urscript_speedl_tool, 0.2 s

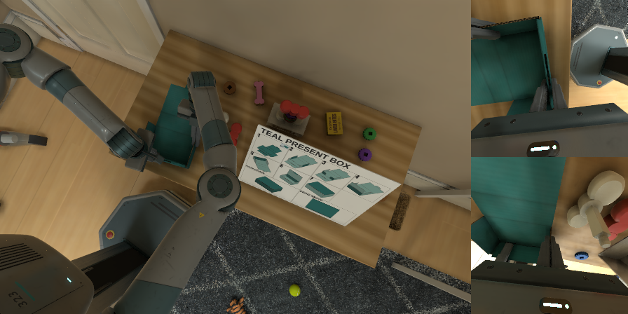R -157 972 199, -18 85 -50, 95 3 -30, 2. L -311 984 148, 0 100 0, -30 0 -95, 13. Base. Camera 1009, -1 99 15, 100 1 0

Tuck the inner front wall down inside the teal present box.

speedl(in_tool([0.000, 0.000, 0.000, 0.00, 0.00, 0.00]), a=5) # right
rq_move(255) # right
speedl(in_tool([0.001, -0.001, -0.028, 0.02, 0.02, 0.00]), a=5) # left
rq_move(238) # left
set_base([0.000, 0.000, 0.00])
